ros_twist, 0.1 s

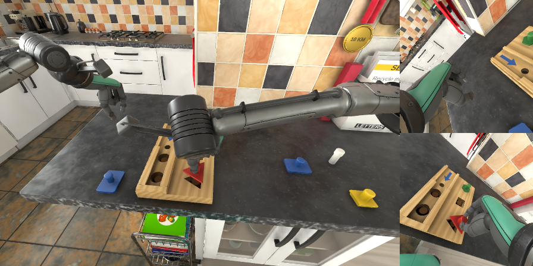R 408 -25 97, 1 -1 -100, 97 -25 1, 7, tips 15 31 124, 15 61 125, 7 45 63, -10 42 56, -22 41 51. L 599 204 135, 1 1 -100, -94 34 -1, 17, tips 15 -24 124, 15 -69 125, 7 -43 74, -10 -41 66, -21 -39 59. Base. Camera 140 -7 416, 77 -7 -64, -9 -100 1

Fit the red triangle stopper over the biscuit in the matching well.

right_twist: {linear: {x: 0.007, y: 0.002, z: -0.010}, angular: {x: 0.00, y: 0.00, z: 0.00}}
right_gripper: {position: 0.000}
right_thumb: {thumb_x: 0.000, thumb_y: 0.000, thumb_z: 0.000}
right_index: {index_x: 0.000, index_y: 0.000, index_z: 0.000}
right_middle: {middle_x: 0.000, middle_y: 0.000, middle_z: 0.000}
right_ring: {ring_x: 0.000, ring_y: 0.000, ring_z: 0.000}
right_little: {little_x: 0.000, little_y: 0.000, little_z: 0.000}
left_twist: {linear: {x: 0.000, y: 0.000, z: 0.000}, angular: {x: 0.00, y: 0.00, z: 0.00}}
left_gripper: {position: 0.017}
left_thumb: {thumb_x: 0.000, thumb_y: 0.000, thumb_z: 0.000}
left_index: {index_x: 0.000, index_y: 0.000, index_z: 0.000}
left_middle: {middle_x: 0.000, middle_y: 0.000, middle_z: 0.000}
left_ring: {ring_x: 0.000, ring_y: 0.000, ring_z: 0.000}
left_little: {little_x: 0.000, little_y: 0.000, little_z: 0.000}
cmd_vel: {linear: {x: 0.000, y: 0.000}, angular: {z: 0.00}}
